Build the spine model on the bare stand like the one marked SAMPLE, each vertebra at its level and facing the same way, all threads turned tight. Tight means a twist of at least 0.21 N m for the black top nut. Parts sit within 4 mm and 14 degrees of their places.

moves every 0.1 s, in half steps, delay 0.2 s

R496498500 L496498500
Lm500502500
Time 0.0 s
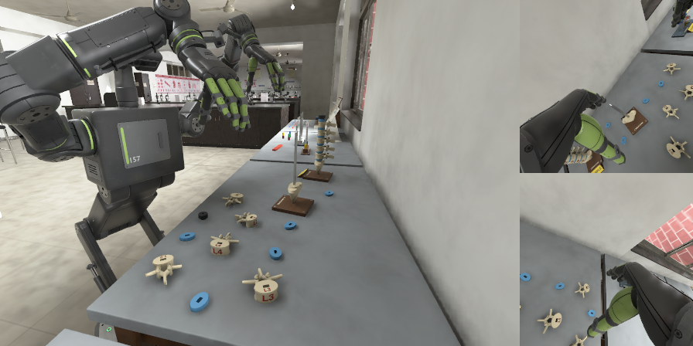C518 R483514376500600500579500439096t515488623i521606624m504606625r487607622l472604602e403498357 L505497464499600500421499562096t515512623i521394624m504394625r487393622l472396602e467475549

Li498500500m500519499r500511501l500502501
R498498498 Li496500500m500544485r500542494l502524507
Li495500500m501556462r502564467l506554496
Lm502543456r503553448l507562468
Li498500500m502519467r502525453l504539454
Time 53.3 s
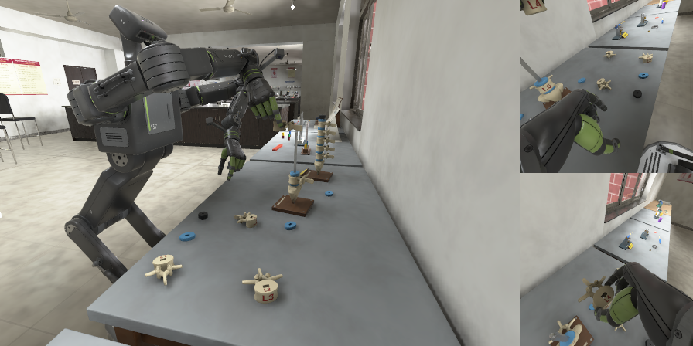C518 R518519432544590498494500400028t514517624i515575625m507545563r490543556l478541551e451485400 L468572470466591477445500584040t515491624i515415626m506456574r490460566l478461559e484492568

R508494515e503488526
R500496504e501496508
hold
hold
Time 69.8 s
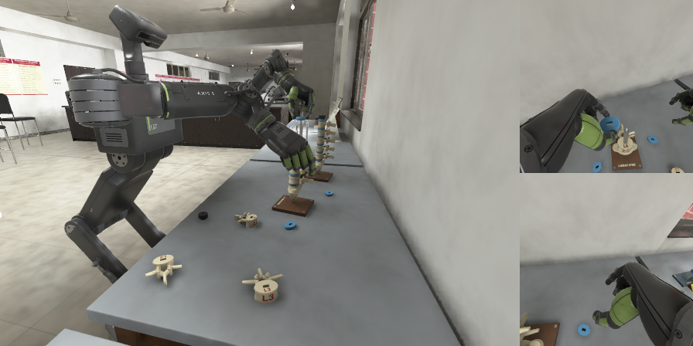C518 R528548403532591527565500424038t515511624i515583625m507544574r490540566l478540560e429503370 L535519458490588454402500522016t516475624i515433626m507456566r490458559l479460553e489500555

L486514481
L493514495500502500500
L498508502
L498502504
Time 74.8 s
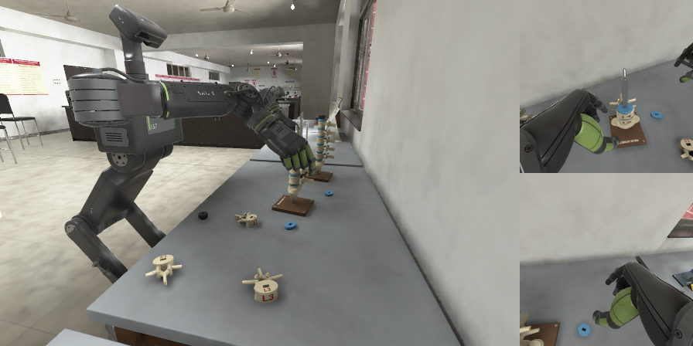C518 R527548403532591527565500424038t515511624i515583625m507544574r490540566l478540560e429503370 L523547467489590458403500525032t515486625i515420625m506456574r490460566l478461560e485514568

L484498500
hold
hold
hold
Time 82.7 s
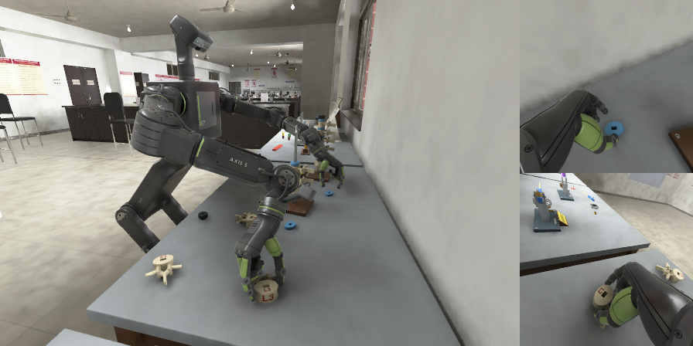C518 R503592350520593469415500447031t515515624i515578625m507544574r490540566l478540560e445520386 L572587478486591462406500533027t515482624i515423625m506456575r490460566l478461559e525531575

Rt500499500i500501500
Rt500505500i500496500r500500499l501500499
Rt501510499i501490499m500500497r500500497l501500498
Rt501515498i502485497l501500497
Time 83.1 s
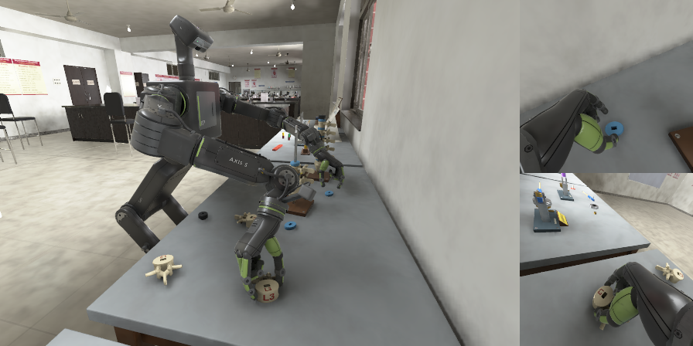C518 R503592350520593469415500447029t515515624i515576625m507544574r490540566l478540560e445520386 L572587478486591462406500533027t515482624i515423625m506456575r490460566l478461559e525531575

Rm500500497r500500497
Rt500516497i501485497m500500497r500500497l500500498
Rm500500497r500500497l500500498
Rm500500497r500500497l500500498
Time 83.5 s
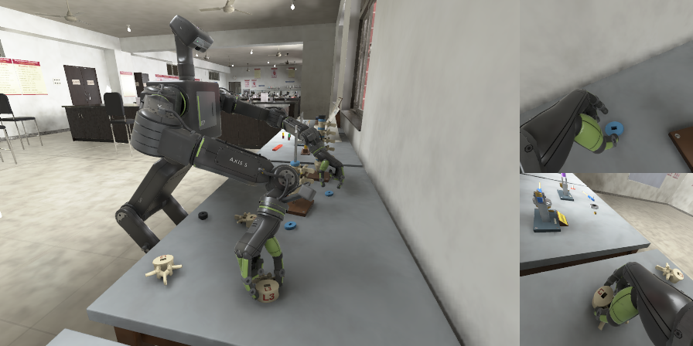C518 R503592350520593469415500447026t515517624i516573625m507544571r490540563l479540557e445520386 L572587478486591462406500533027t515482624i515423625m506456575r490460566l478461559e525531575

Rm500500497r500500497l501501498
hold
R498496502m500500497r500501497l500501498
R498492504
R498468504498498500500m500500497l500500498
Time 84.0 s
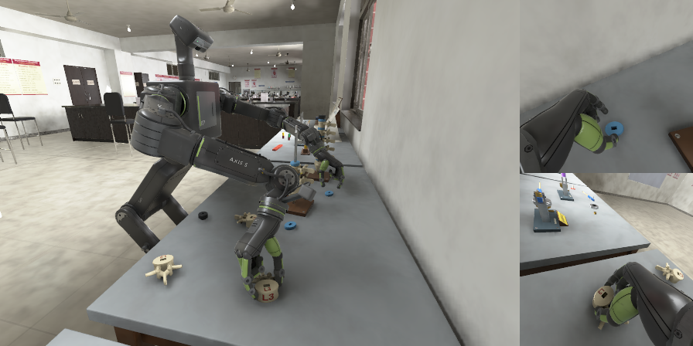C518 R503592350520593469415500447025t515518624i514573625m507544566r491540559l479541554e445520386 L572587478486591462406500533027t515482624i515423625m506456575r490460566l478461559e525531575

R501442508498494500500
R505422528500476500500m500501498r499501499l500501499e471464487
R511414549500454500500e458458484
R517416569498436500500
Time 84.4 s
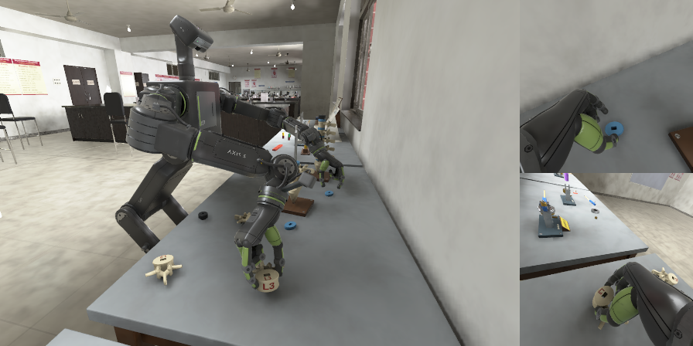C518 R503585351521593469417500444025t515518624i514573625m507544563r491541557l479541552e444518385 L572587478486591462406500533027t515482624i515423625m506456575r490460566l478461559e525531575

R520426578498426500500r500502499l500500499
R522430582500420500500
R524430582500420500500
R527430584500420500500
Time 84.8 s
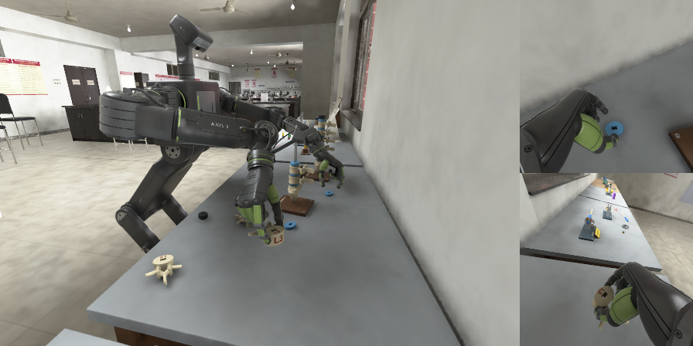C518 R508568366533593482453499412026t515518624i514573625m507545563r490542556l478542551e433510382 L572587478486591462406500533027t515482624i515423625m506456575r490460566l478461559e525531575

R527430584500420500500
R526430582500420500500
R526428582500420498500
R527430584500420498500
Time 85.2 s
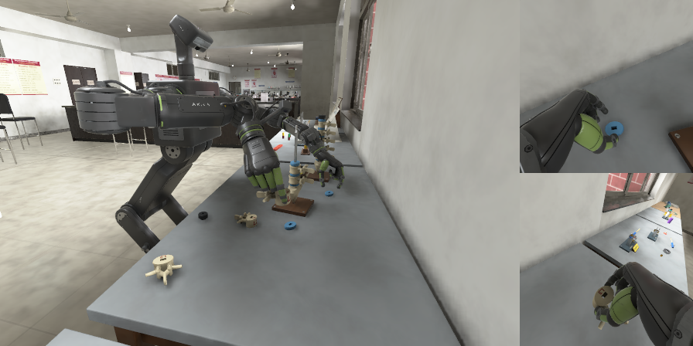C518 R515554384537593503511500401026t515518624i514573625m507545563r490543556l478542551e423507381 L572587478486591462406500533027t515482624i515423625m506456575r490460566l478461559e525531575

R527432584500420500500
R529434584500420500500e512480501 Le500502498
R531434583500420500500
R531436583500420498500
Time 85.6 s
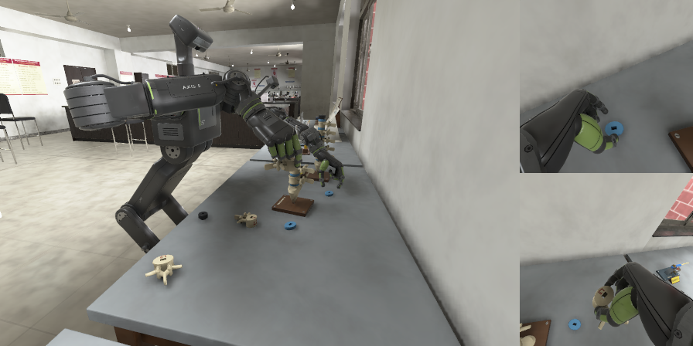C518 R521540402528593523564500423026t515518624i514573625m507545563r490543556l478542551e420505381 L572587478486591462406500533027t515482624i515423625m506456575r490460566l478461559e525531575

R531440585500420498500
R531446583500420500500
R531448585500420500500
R529454588500422500500
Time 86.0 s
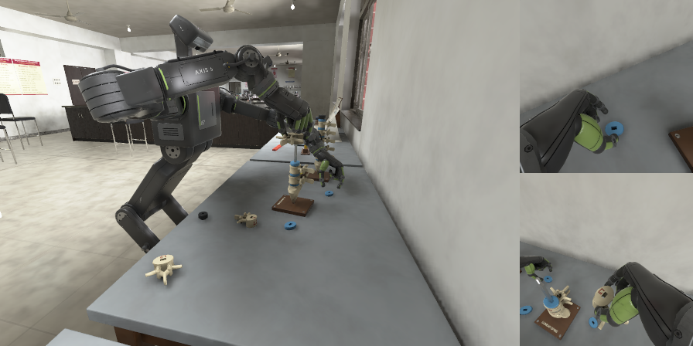C518 R527527420510593535596500472026t515518624i514573625m507545563r490543556l478542551e428501382 L572587478486592462406500533027t515482624i515423625m506456575r490460566l478461559e525531575

R529456590500420498500t499514498e598480532
R529464588498420498500
R529470590498420498500
R529484590500420500500
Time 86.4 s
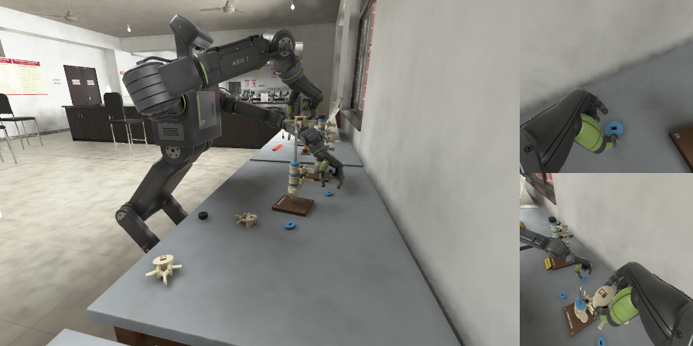C518 R534518438489593535595500531026t515518624i514573625m507545563r490543556l478542551e447497386 L572587478486592462406500533027t515482624i515423625m506456575r490460566l478461559e525531575

R529494590500422500500
R527502588500422500500
R522506582500422498500e604490616
R512510559500428498500e579488609
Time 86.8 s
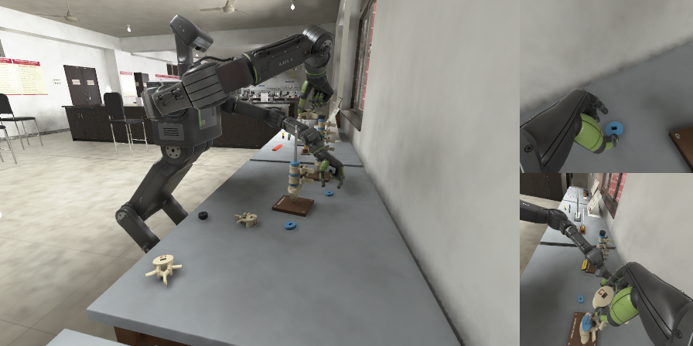C518 R540515456470593523562501578026t514518624i514573625m507545563r490543556l478542551e471496400 L572587478486592462406500533027t515482624i515423625m506456575r490460566l478461559e525531575

R499506528498438498500
R487504495498460498500
R481500474500482498500
R485500473
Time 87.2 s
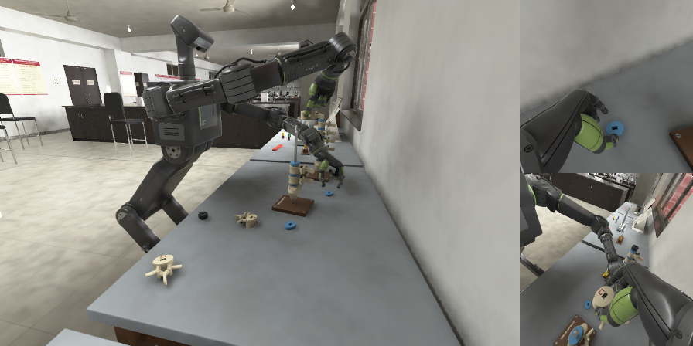C518 R542517466463593506517501599026t514518624i514573625m507545563r490543556l478542551e489494422 L572587478486591462406500533027t515482624i515423625m506456575r490460566l478461559e525531575

hold
hold
Rt501515497
hold
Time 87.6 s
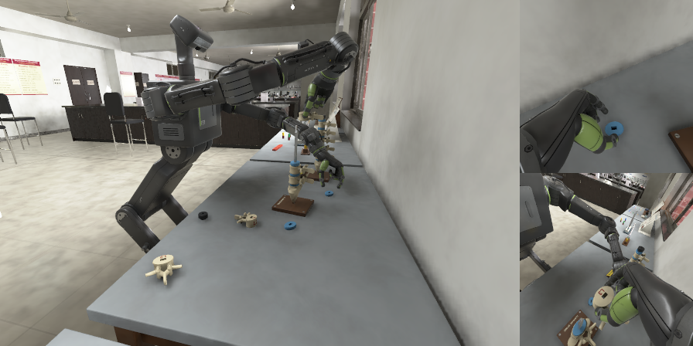C518 R540517462463593504513500599026t514518624i514573625m507545563r490543556l478542551e489495421 L572587478486591462406500533027t515482624i515423625m506456575r490460566l478461559e525531575

hold
R494498499
hold
hold
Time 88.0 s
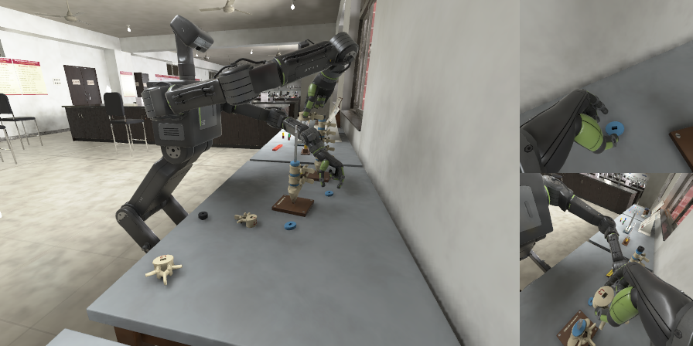C518 R540517462463593504513501599026t514518624i514573625m507545563r490543556l478542551e489495421 L572587478486591462406500533027t515482624i515423625m506456575r490460566l478461559e525531575

hold
hold
hold
R496498500500498500500
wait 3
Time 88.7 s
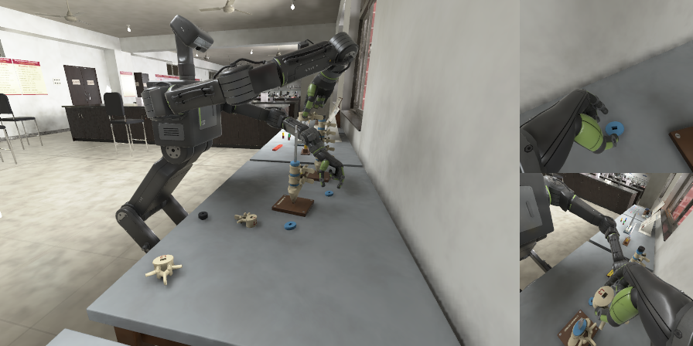C518 R540517462463593504512500599026t514518624i514573625m507545563r490543556l478542551e488495421 L572587478486591462406500533027t515482624i515423625m506456575r490460566l478461559e525531575

R486500485 L492512497
R475500468500496500500 L485526493
R467500455500494502500 L487530493
R467500455502494502500 L494524497
R474506466 L496512498
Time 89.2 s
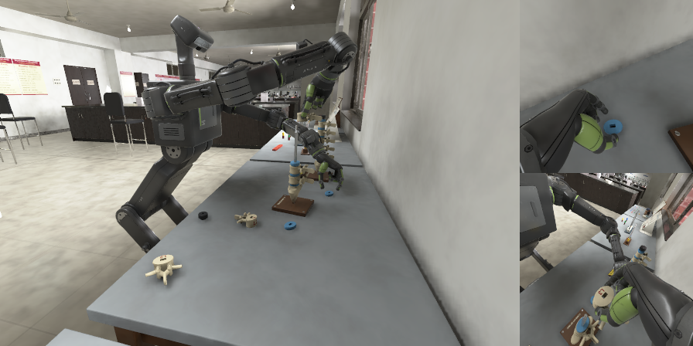C518 R538518458463593504511501599026t514518624i514573625m507545563r490543556l478542551e487496418 L571590478486591462406500533027t515482624i515423625m506456575r490460566l478461559e524533574

R484510482500498500500 L496504500
R491512493
R496512498 Lt500501500
hold
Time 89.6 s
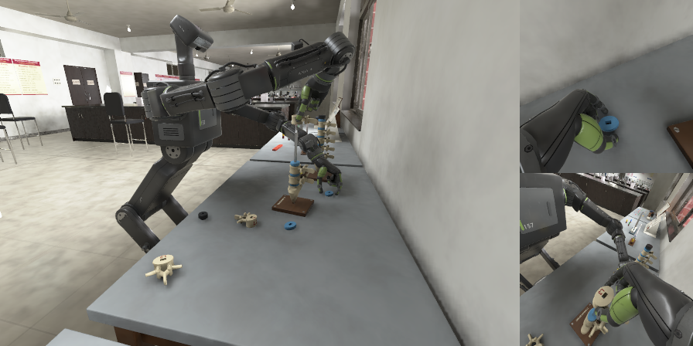C518 R533519451462593503508500600026t514518624i514573625m507545563r490543556l478542551e483498412 L570594477486591462406500533027t515482624i515423625m506456575r490460566l478461559e523535574

hold
Lt499501500
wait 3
R498512502e500500500
R498526502500498498500
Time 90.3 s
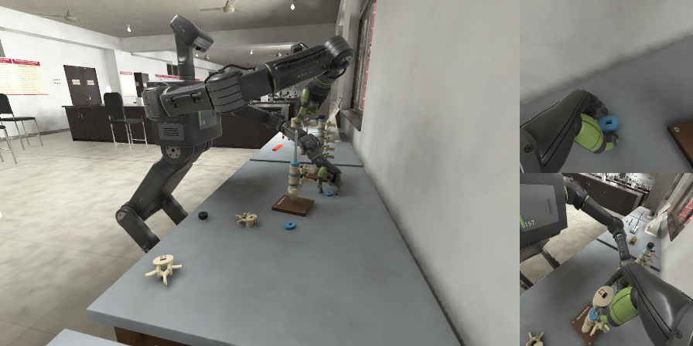C518 R532521451462593503508500600026t514518624i514573625m507545563r490543556l478542551e482499411 L570594477486591462406500533028t516483624i515423625m506456575r490460566l478461559e523535574

R498538500 Lt499501501
R498550500 Lt498501501
R498570500
R498584500
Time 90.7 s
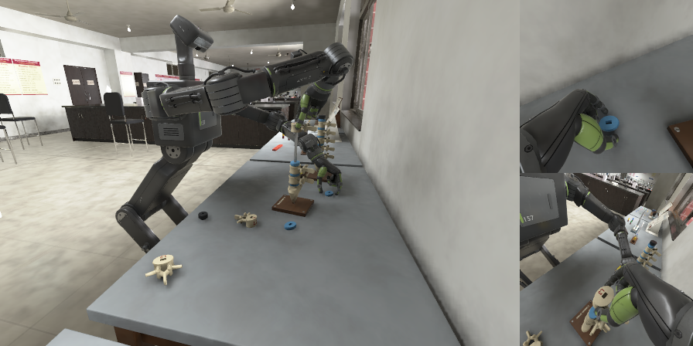C518 R532526451463593503507500600026t514518624i514573625m507545563r490543556l478542551e482501410 L570594477486591462406500533028t516483624i515423625m506456575r490460566l478461559e523535574

R498582500e500536496
R500568500
R500548500 Lt498501499
R498532500
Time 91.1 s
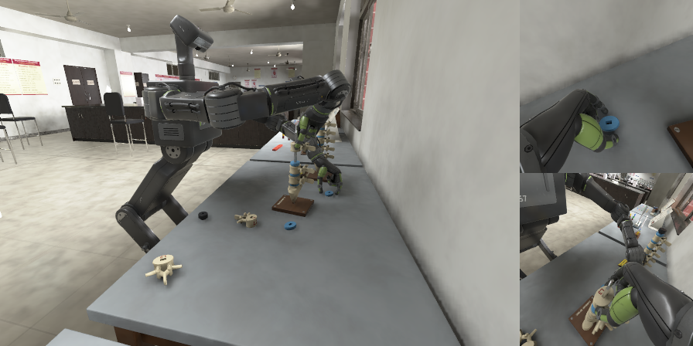C518 R532543451463593503507500600026t514518624i514573625m507545563r490543556l478542551e481509408 L570594477486591462406500533028t515483625i515423625m506456575r490460566l478461559e523535574

R498514500
hold
hold
hold
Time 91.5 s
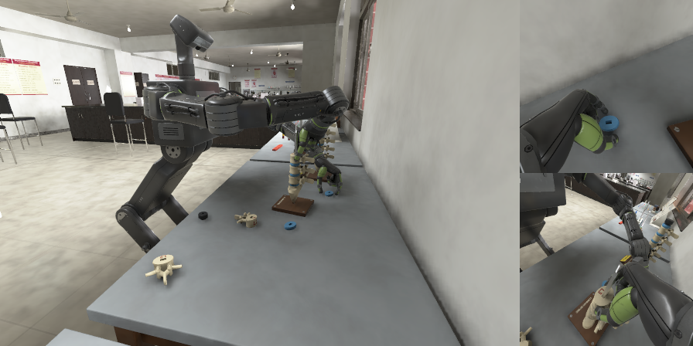C518 R532551451463593503507500600026t515518624i515574625m507545563r490543556l478542551e480513408 L570594477486591462406500533028t515483624i515423625m506456575r490460566l478461559e523535573

Lt500496500i500504500
Lt500495500
Li500504500
Lt500496500i500504500
Lt500496500i500504500
hold
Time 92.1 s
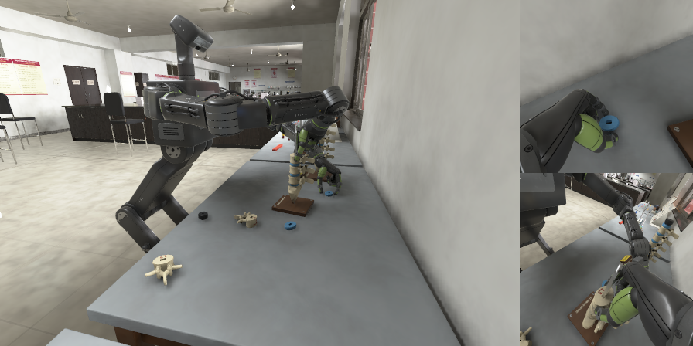C518 R532551451463593503507500600026t515518624i515574625m507545563r490543556l478542551e480513408 L570594477486591462406500533023t515480624i515427625m506456575r490460566l478461559e523535573

Lt500496500i500504500
Lt499496500
Lt499496500i499504500
Lt499499500i500501500
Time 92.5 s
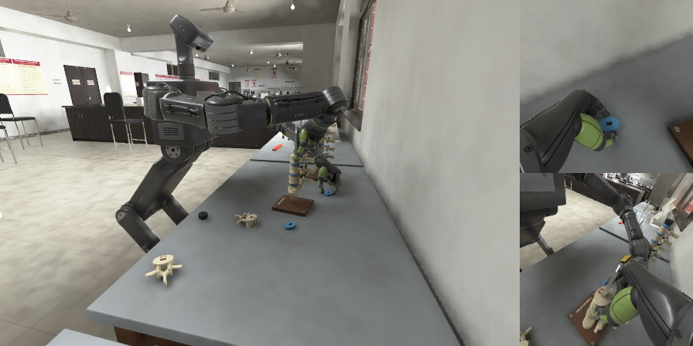C518 R532551451463593503507500600026t515518624i515574625m507545563r490543556l478542551e480513408 L570594477486591462406500533018t516477624i515431625m506456575r490460566l478461559e523535573

Lt500495499i501505499m500500498r500500498
L498502500t500490498i501509498m500500497r500500497l501500497
Lt500488497i501510497m500500497
Lt500490498i501508498m500500497r500500497
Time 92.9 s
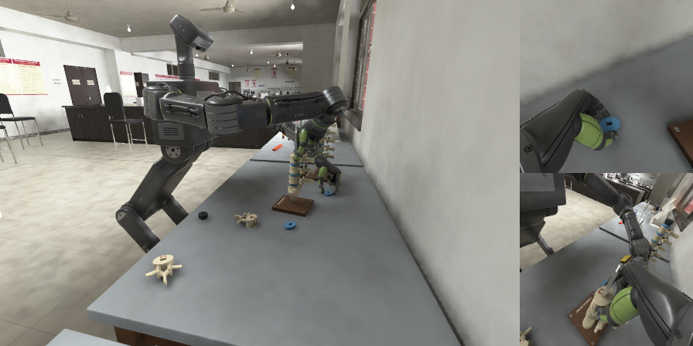C518 R532551451463593503507500600026t515518624i515574625m507545563r490543556l478542551e480513408 L570594477486591462406500533016t516476625i516432625m506456574r490460566l478461559e523535573

Lt500489498i501509498m500500497r500500497l501499497
Lm500500497
Lt500488497i501511497m500500497r500500497
Lm500500497r500500497l500500498
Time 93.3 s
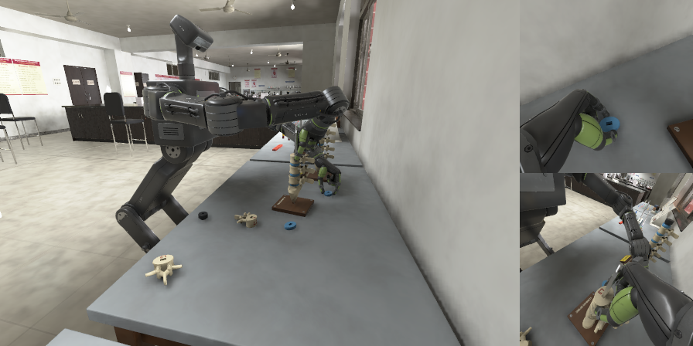C518 R532551451463593503507500600026t515518624i514574625m507545563r490543556l478542551e480513408 L570594477486591462406500533015t516475624i515433625m506456570r490460562l479461555e523535573

hold
Rt500507499i501492499 L498486500m500500497r500499497l500500498
Rt499500500i500499500 L498460500
Rt500498500i500502500 L492428499498498500500t500490498i502509498m500500497l500499499
Rt500496500i500504500 L479402496t500493499i501505499m500499498r499499499
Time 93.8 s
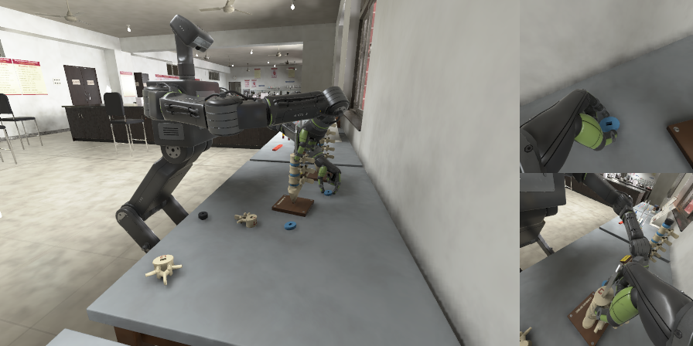C518 R532551451463593503507500600026t515518624i515574626m507545563r490543556l478542551e480513408 L570592477486592462406500533015t516475624i515433625m507456565r490459558l479460552e523535574

R504484502t500493500i500507500m500499503r500499502l500499501 L467386493500496500500t500495499i501504499m500499500r499498500l500499500e513448513
R518464500t500495500m500499507r500497503l501498505 L457380490500494500500t500494499m500500502r500499501l500500501e513444509
R527456485500506500500m500499508r500498506l500499504 L449380489500494500500t500493499i501507499e510446503
R530468461500514500500i500501500m500499507r500499504l501498504 L449380489500494500500t500492498i501508498m500500501e510446495
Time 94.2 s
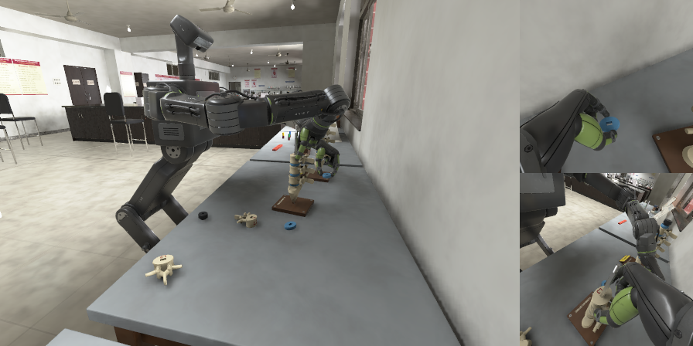C518 R534549450463593503507500600034t515513624i514580626m507544564r490542557l478541551e481512408 L566571476487591461405500531016t515475624i515433625m507455564r490458557l478459552e526527577

R500488438500522500500m500500505r500500503l501499504 L449380489500494500500t500491498i501510498m500499499r500499499l500499499e509442489
R448504427500528500500r500500502l501499504 L448384487500494500500t500489498i501511498m500499498e507442487
R409512419500532500500i501499500r500500502l500501503 L446380483500494500500t501488497i501511497r499499498
R395518418500532500500m500500501r500500502l500500502 L441382478500494500500
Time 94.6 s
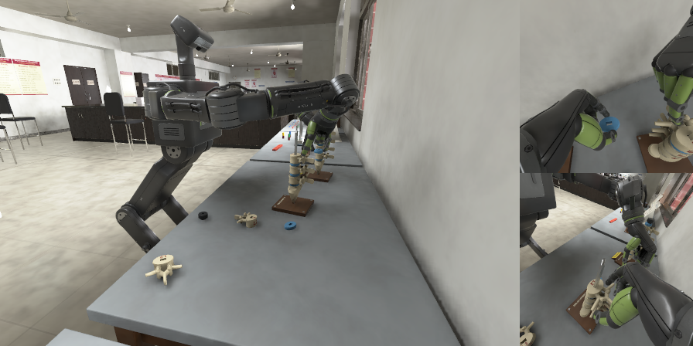C518 R536544441463593507519500598036t515512624i514582626m507543573r490540562l479539557e481509409 L555546474490591460403500526016t515475624i515433625m507455565r490457558l478459552e528515577

R395524418500532500500t500501500r500500502l500500501 L443396470500494502500m500500499l500500499e501438454
R400528422500532500500r500500502e365506437 L447416457t501490498i502509498e498442442
R400532422500532500500r500500502e363498454 L455442452500498500500t500492498i501508498e496458436
R402532424500530500500 L467468455t500495499i501505499m500500501l501500500e497478448
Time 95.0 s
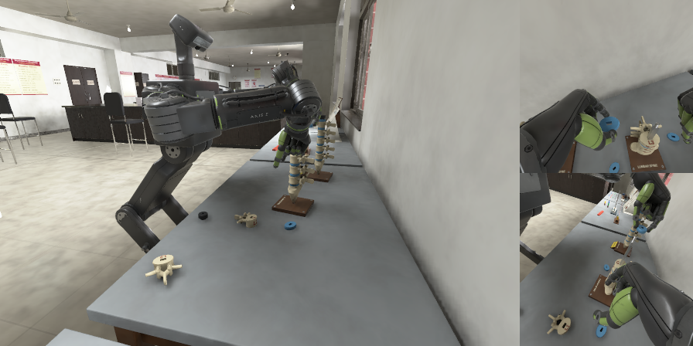C518 R514549424467593515542500591036t515512624i515581626m507544574r490540564l478539559e454513388 L543523469491591460402500522015t515474624i515433625m507455563r490457556l478458551e528501570

R402536424500530500500 L481488470m500501502r500501501l501501502e497488466
R402538424500530502500 L491496489m500501503r500501502
R402540424500530502500 L498498502498500500500r500501502l501501502
R402540424500530500500
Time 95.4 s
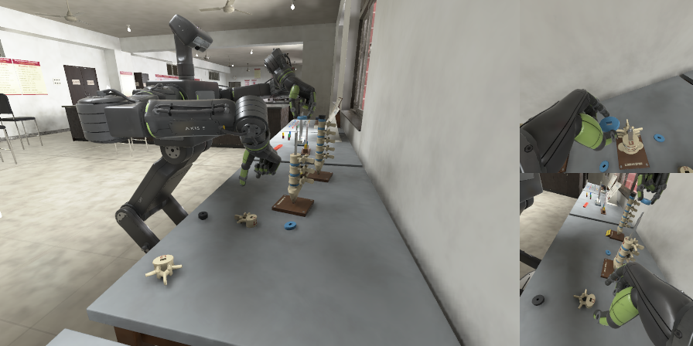C518 R493557408471593523562500579035t515512624i515581626m507543574r490540566l479539559e424512381 L537518460492591460402500521016t515475624i515433625m507456564r490458557l478459552e527495560

R402542426500530500500
R402544424500532500500 L498498502
R402544422500530500500
R404542423498530500500
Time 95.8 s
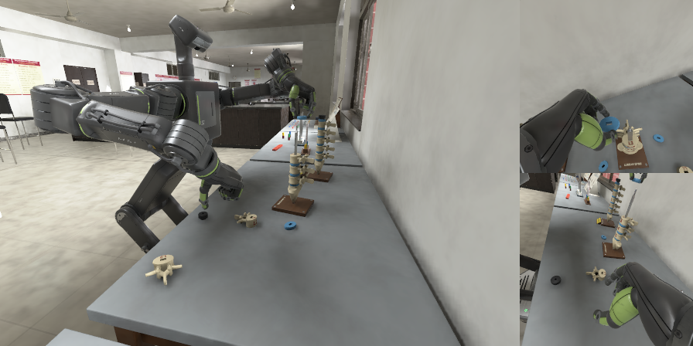C518 R472566392477593529578500563035t515512624i515581626m507543574r490540566l479539559e400507384 L537518460492591460402500521016t515475624i515433625m507456566r490458558l479460553e527495560

R408544429498528500500
R419548438500524500500e475498511
R439550454500518500500
R465544473498512500500
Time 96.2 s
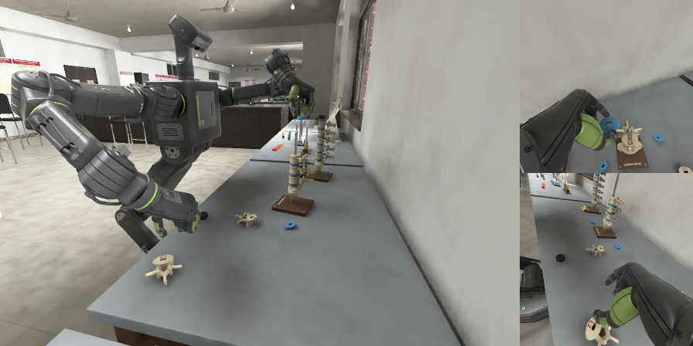C518 R451576376484593534590500545035t515512624i515581626m507543574r490540566l479539559e388501389 L537518460492591460402500521016t515475624i515433625m507456566r490458558l479460553e527495560

R483532490
hold
hold
hold
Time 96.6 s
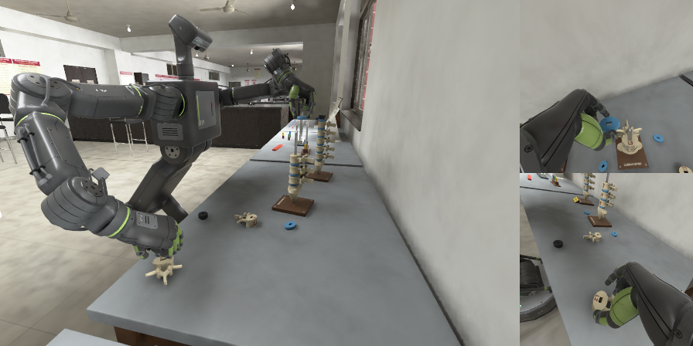C518 R444585371486593534593500538035t515512624i515581626m507543574r490540566l479539559e387502389 L537518460492591460402500521016t515475624i515433625m507456566r490458558l479460553e527495560

hold
R500498502
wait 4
R496514504t500497500i499503500 L486502481
R496530504502500502500 L474508462
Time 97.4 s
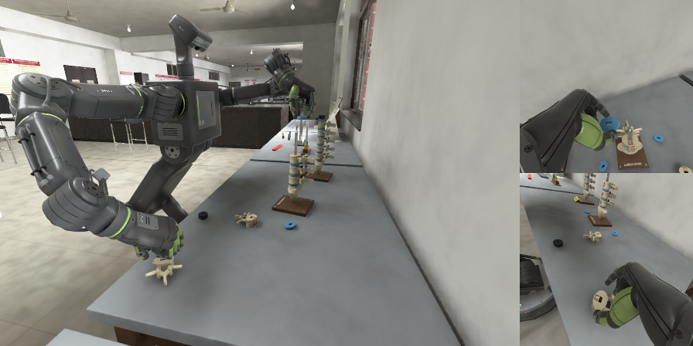C518 R445585371486593534592500538035t515512624i515581626m507543574r490540566l479539559e387502389 L537518460492591460402500521016t515475624i515433625m507456566r490458558l479460553e527495560

R496534502i500503500 L471514457502500500500
R498528500 L476516466
R498514502 L486516483
R498502504 L496514498
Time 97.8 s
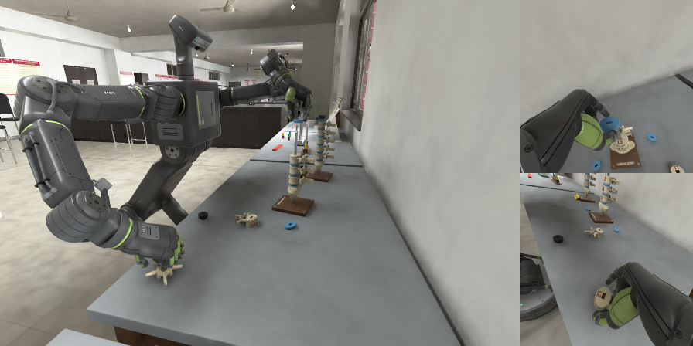C518 R444591371485592535592500538039t515510624i515584626m507544574r490540566l479539559e390504387 L532520453492592461402500521016t515475624i515433625m507456566r490458558l479460553e527495553

L499508506t501495499m500500501r500500501l500500501
hold
hold
L498498500
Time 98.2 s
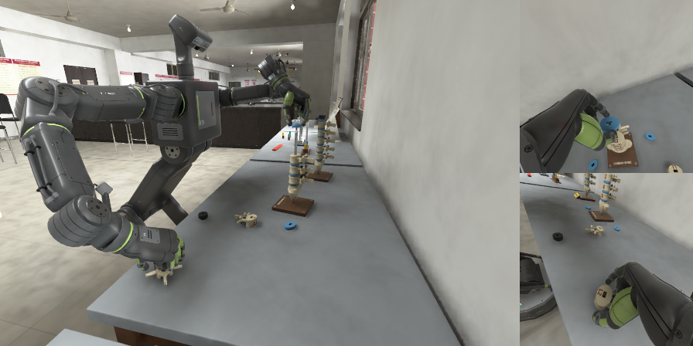C518 R444592371485592535592500538039t515510624i515584626m507543574r490540566l479539559e391504387 L531523452492591460402500521016t515475624i515433625m507456566r490458559l478460553e526497551

hold
hold
R500496504
R502496504
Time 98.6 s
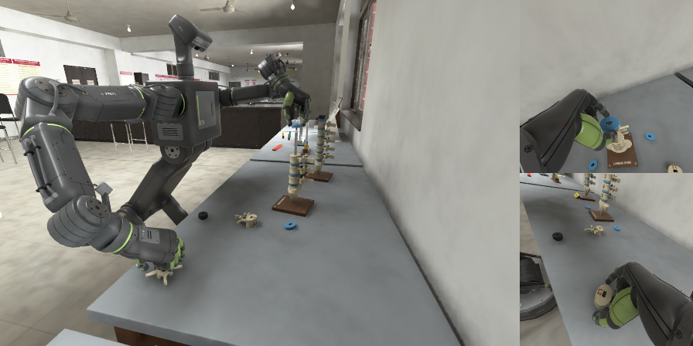C518 R444592371485592535592500538039t515510624i515584626m507543574r490540566l479539559e391504387 L531523451492592461402500521016t516475624i515433625m507456566r490458559l478460554e526497550

hold
hold
hold
Rt501506500i500496500 L498514502t501494499
L498530504t501493499i501506499r500500499
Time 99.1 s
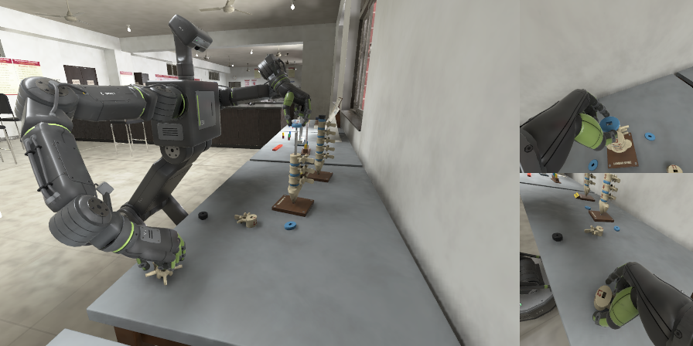C518 R445592371485592535592500538039t515510624i515584626m507543574r490540566l479539559e391504387 L531523451492591461402500521016t516475624i515433625m507456566r490458559l478460554e526497550

Ri500496500 L498550504m500500499l501500499
Rt500504500i500495500 L498564502e505534506
Ri500495500e500502500 L498574502t500494499e502536504
Rt500503500i500495499 L500576502i500507499e502540502
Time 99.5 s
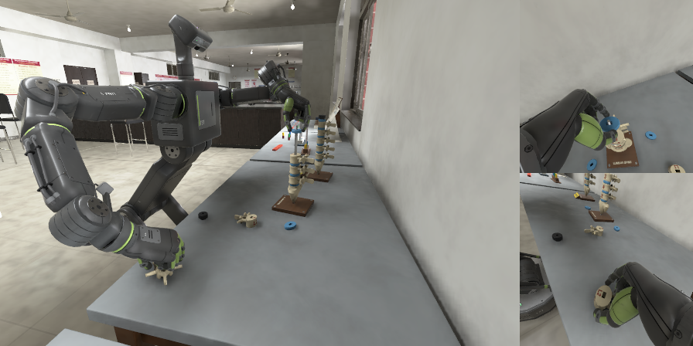C518 R445592371485592535592500538032t516515624i515581626m507543574r490540566l479539559e391504387 L531529452492591461402500521016t516475624i516432625m507456566r490458559l478460554e527500551

Rt500503500i500494500 L498562504e500536500
Rt500499500i500499500 L498532502e500518500
Rt500504500i500495500 L498516504
Rt500510499i501490498m500500497r500500497l501501498
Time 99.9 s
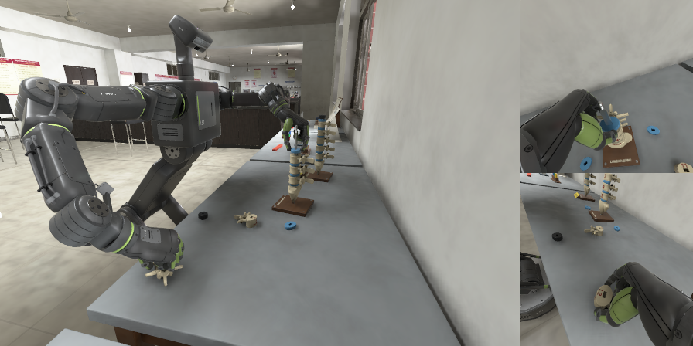C518 R445592371485592535592500538028t515517624i515576625m507543574r490540566l479539559e391505387 L531545451491591460402500521016t516475624i515433626m507456565r490458559l479460553e527508552

Rt501515497i502486497 L498502502500500502500t499492498i501508498m500499499r500499499l500499499
Rm500500497l501500497 Lt499491498i501510497r500499498
Rt501516497i501486497m500500497r500500497l500500498 Lt500489498i502511497m500499498
Rm500500497l500500498 L500498502500500500500t500488497i502512497l500499499
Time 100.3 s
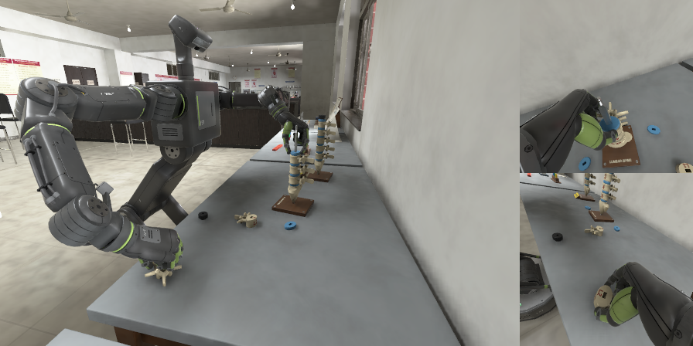C518 R444592371485592535592500538026t515518624i515574625m507544572r490540564l479540558e391505387 L531546451492591460402500521015t517475624i515433626m507456565r490458558l479459553e527509552

Rm500500497r500500497l500500498 Lr500500499
Rm500500497r500500497l501501498
hold
Rm500500497r500501497l500501498 Lt499489498i501510498
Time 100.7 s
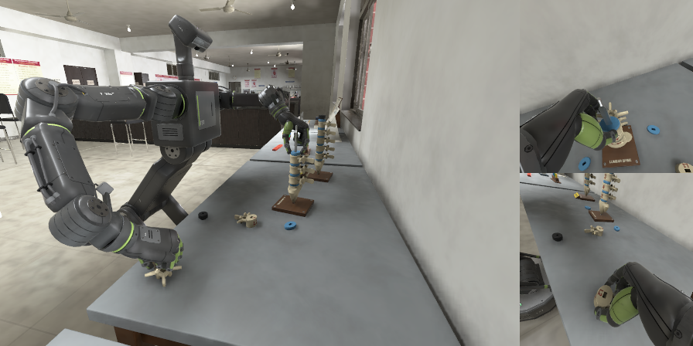C518 R445592371485592535592500538025t515518624i515574625m507544568r490540561l479540555e391505387 L531546451491591460402500521016t516475624i515433625m507455563r490457557l478458551e527509552

R500476504 L498500502t500496499i501504499
R501450506 L498502504t500501500i500499500
R514426521500496498500m500501498r499501499l500501498 L498502504t500503500i500497500
R534414537500492498500 L498500504t500505500i500495500
